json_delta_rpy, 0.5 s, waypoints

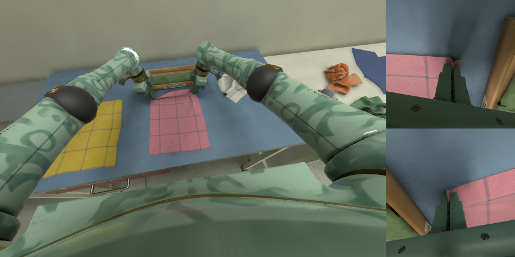R 615 -94 879, 2 24 -97, -100 4 -1, 2. L 608 126 879, -5 -20 -98, 97 -23 0, 2. Base. Camera 115 -10 1398, 47 -7 -88, -15 -99 0

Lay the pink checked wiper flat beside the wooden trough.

{"right": {"position": {"x": 1.5, "y": 0.4, "z": 1.1}, "rotation": {"roll": -0.1, "pitch": -0.5, "yaw": 0.0}, "grip": 0.13}, "left": {"position": {"x": 1.3, "y": -0.1, "z": -3.9}, "rotation": {"roll": 0.2, "pitch": -1.8, "yaw": 0.3}, "grip": 0.13}, "base": {"forward": 0.0, "left": -0.1, "turn_left": 0.0}}
